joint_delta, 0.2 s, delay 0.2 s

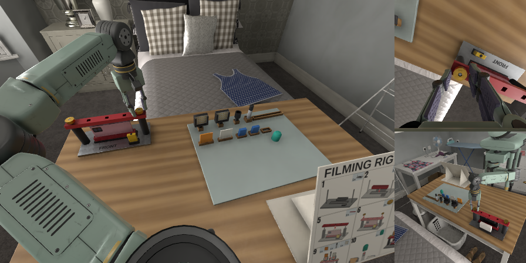R joints -55 107 82 85 74 99 123, 770 104 149, 0 0 -100, -43 90 0, 37. Torso joints 601. Base. Head -12 46. Camera 235 -16 532, 68 -14 -72, -20 -98 0

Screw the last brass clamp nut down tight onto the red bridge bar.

R499521523499478481044500 B500500500
